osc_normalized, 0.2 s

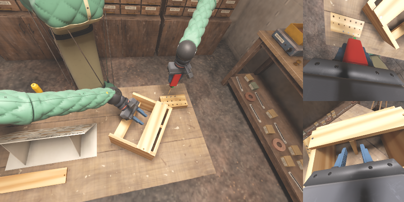R 714 52 123, 69 44 -57, 54 -84 0, 40. L 643 303 231, 0 0 -100, -42 -91 0, 42. Base. Camera 950 -182 868, -35 39 -85, 58 80 13

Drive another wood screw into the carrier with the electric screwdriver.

[0.102, 0.070, -0.089, 0.000, 0.000, 0.000, 0.27, -0.002, -0.002, 0.002, 0.000, 0.000, 0.000, 0.42, 0.000, 0.000, 0.000]
